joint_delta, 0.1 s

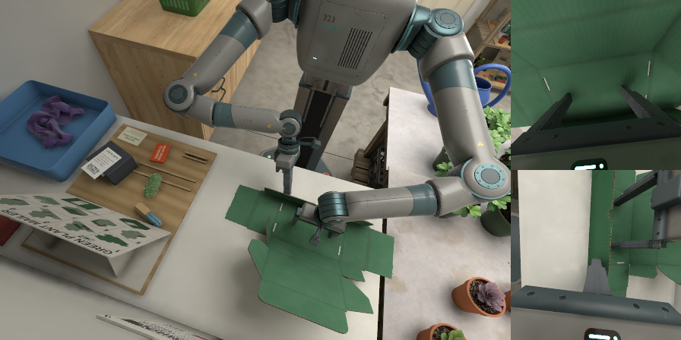R joints 63 27 -94 128 37 -83 14, 480 -7 62, 36 24 -90, 93 -7 36, 0. L joints 74 27 -99 93 82 -78 68, 560 116 16, -14 0 -99, 1 -100 0, 120. Torso joints 808. Base. Camera 929 -10 875, -51 -14 -85, -35 94 5

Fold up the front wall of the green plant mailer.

R461553459557404480517500 L492499497491501504491501 T499 B500500500
